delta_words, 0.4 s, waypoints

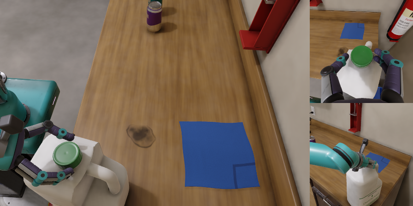R -143 405 166, 81 57 10, 12 0 -99, 55, tips 0 -35 122, 10 34 123, -10 34 123. Camera 1596, 4 82 57, 100 -4 0

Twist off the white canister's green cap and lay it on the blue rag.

R away 1 cw 26 open 1t500501500i500500500m500500500
